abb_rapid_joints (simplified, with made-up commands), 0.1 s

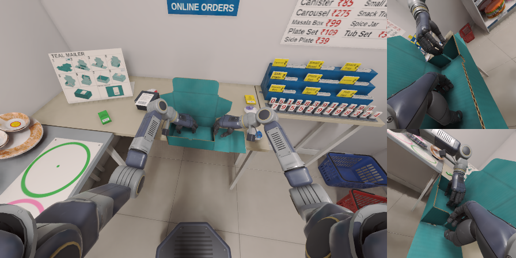R joints 43 42 -55 76 77 -72 -58, 544 -133 909, 11 23 -97, 38 89 25, 17, tips 15 31 125, 21 64 126, 4 63 126, -13 64 122, -29 66 110. L joints 0 44 -14 57 43 -79 -77, 593 37 868, 19 0 -98, -9 100 -2, 58, tips 15 -10 125, 20 -83 126, 4 -83 125, -13 -83 122, -28 -86 109. Torso joints 613. Base. Head 0 50. Camera 105 -1 1471, 64 0 -77, 0 -100 0
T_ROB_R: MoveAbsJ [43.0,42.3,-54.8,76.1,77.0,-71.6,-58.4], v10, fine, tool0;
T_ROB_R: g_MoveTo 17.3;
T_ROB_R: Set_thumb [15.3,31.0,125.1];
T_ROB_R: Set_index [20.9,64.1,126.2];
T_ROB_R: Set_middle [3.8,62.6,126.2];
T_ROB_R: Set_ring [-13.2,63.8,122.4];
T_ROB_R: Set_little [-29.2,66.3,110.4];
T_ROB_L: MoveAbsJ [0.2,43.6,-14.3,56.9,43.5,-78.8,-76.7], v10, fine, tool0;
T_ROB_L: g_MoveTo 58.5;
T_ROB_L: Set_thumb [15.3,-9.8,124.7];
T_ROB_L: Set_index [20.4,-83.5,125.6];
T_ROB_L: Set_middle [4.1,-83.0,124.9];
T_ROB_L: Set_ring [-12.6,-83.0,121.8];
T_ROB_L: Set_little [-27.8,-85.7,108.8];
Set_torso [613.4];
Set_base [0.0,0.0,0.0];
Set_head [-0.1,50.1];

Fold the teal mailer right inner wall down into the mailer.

T_ROB_R: MoveAbsJ [51.2,36.4,-54.5,83.3,75.0,-72.9,-57.9], v400, fine, tool0;
T_ROB_R: g_MoveTo 40.1;
T_ROB_R: Set_thumb [15.3,18.4,124.2];
T_ROB_R: Set_index [20.8,75.0,125.8];
T_ROB_R: Set_middle [3.8,73.4,125.1];
T_ROB_R: Set_ring [-12.3,74.0,121.6];
T_ROB_R: Set_little [-27.7,77.1,109.4];
T_ROB_L: MoveAbsJ [0.2,43.0,-13.9,54.4,44.4,-77.3,-78.9], v150, fine, tool0;
T_ROB_L: g_MoveTo 43.5;
T_ROB_L: Set_thumb [17.6,-15.8,124.3];
T_ROB_L: Set_index [21.1,-83.3,125.1];
T_ROB_L: Set_middle [4.1,-83.1,124.9];
T_ROB_L: Set_ring [-12.6,-83.1,121.8];
T_ROB_L: Set_little [-27.9,-85.9,108.7];
Set_torso [612.3];
Set_base [0.0,0.1,0.0];
